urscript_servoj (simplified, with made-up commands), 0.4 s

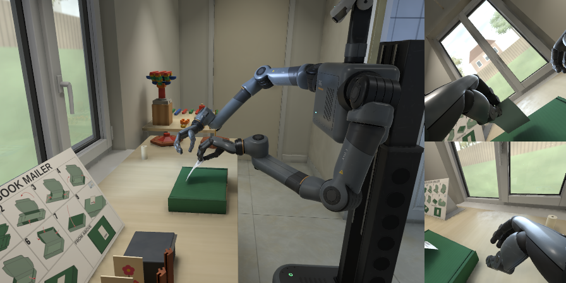R joints 71 66 -114 72 25 31 117, 659 -258 811, -10 67 -74, 99 13 -1, 26, tips 16 25 124, 25 68 124, 6 68 124, -14 68 121. L joints 8 10 -51 98 -66 -55 79, 558 -30 859, 72 0 -69, -69 -1 -72, 0, tips 17 -40 123, 24 -52 125, 6 -53 125, -13 -50 120. Torso joints 598. Base. Camera 467 1025 1242, 5 -96 -29, -100 -6 1
right: servoj([1.2446, 1.1567, -1.9974, 1.2548, 0.4397, 0.5345, 2.0407])
right: rq_move(185)
right: set_thumb([0.016, 0.025, 0.124])
right: set_index([0.025, 0.068, 0.124])
right: set_middle([0.006, 0.068, 0.124])
right: set_ring([-0.014, 0.068, 0.121])
left: servoj([0.1442, 0.1694, -0.8863, 1.7076, -1.1434, -0.9685, 1.3860])
left: rq_move(255)
left: set_thumb([0.017, -0.040, 0.123])
left: set_index([0.024, -0.052, 0.125])
left: set_middle([0.006, -0.053, 0.125])
left: set_ring([-0.013, -0.050, 0.120])
set_torso([0.598])
set_base([0.000, 0.000, 0.0000])

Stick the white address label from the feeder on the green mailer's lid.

right: servoj([1.2461, 1.1589, -1.9976, 1.2572, 0.4390, 0.5341, 2.0411])
right: rq_move(186)
right: set_index([0.025, 0.067, 0.124])
right: set_ring([-0.015, 0.068, 0.121])
left: servoj([0.1617, 0.2221, -0.9657, 1.6756, -1.1723, -1.0459, 1.5117])
left: set_thumb([0.020, -0.048, 0.121])
left: set_index([0.023, -0.044, 0.122])
left: set_middle([0.006, -0.050, 0.123])
set_base([0.000, 0.000, 0.0001])
